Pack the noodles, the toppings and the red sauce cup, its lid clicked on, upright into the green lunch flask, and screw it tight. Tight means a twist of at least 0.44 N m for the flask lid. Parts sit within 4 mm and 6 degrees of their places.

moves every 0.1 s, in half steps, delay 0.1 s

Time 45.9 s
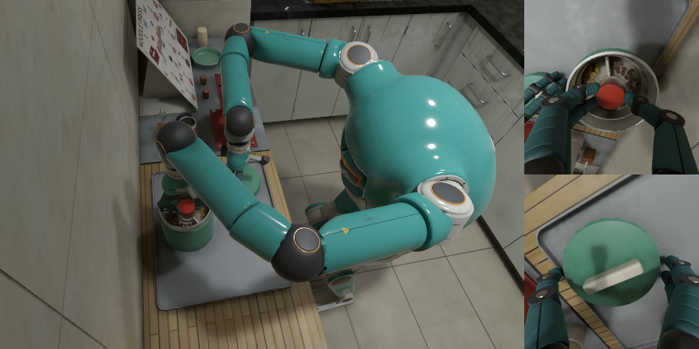C553 R499711401500600500483500402126t500421643i512580643m488579644e497647477 L470685363500600500415500448033t500526644i512476647m488475647e525633313

Ri500495503m500495502 Lt500503500i500496500m500496500
Rt500503502m500495501 Lt500505501i500494500m500495500
Rt500505502i500495501m500495500
Rt500506501i500494500m500499500 Li500497500
Rt500506501i500495500
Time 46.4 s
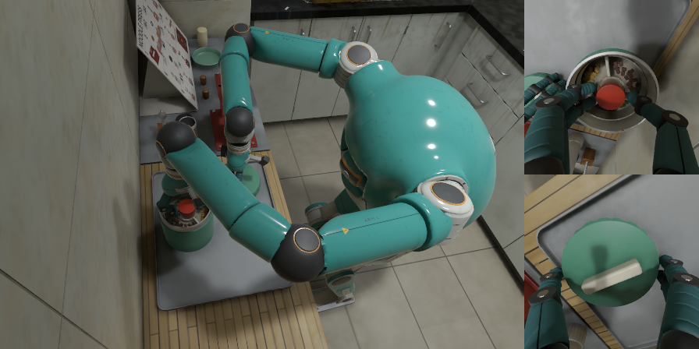C553 R499711401500600500483500402126t500423644i512572647m488571646e497647477 L470686363500600500415500448045t500531645i512469647m488469647e525633313

Ri500499500
Rt500514505i500490503m500488503
Rt500528508i500478506m500476505
R500486498t500540508i500467506m500467505 L500486500
R498462498i500469505m500470504 L500460498
R495436495498486500500t500541506i500468504m500469503 L506450489505500505500t500509500i500492500m500492500
